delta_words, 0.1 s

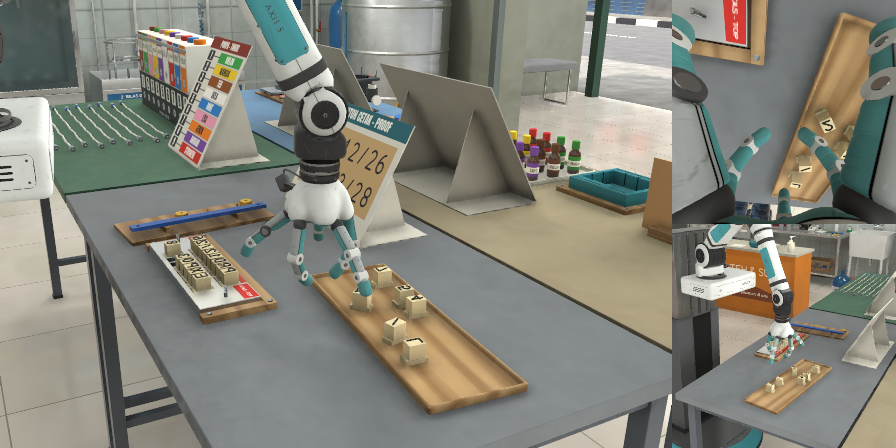R -27 448 1036, -2 100 0, 95 2 -30, 158, tips 0 -119 127, 112 -36 129, 15 21 147, -69 95 130, -25 -8 147. Base. Camera 530, 0 34 94, 100 0 0

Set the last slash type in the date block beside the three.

R right 49 down 1 near 34 ccw 2 tipright 1t500500500i500500500m500500500r500500501l500500500 B500500500
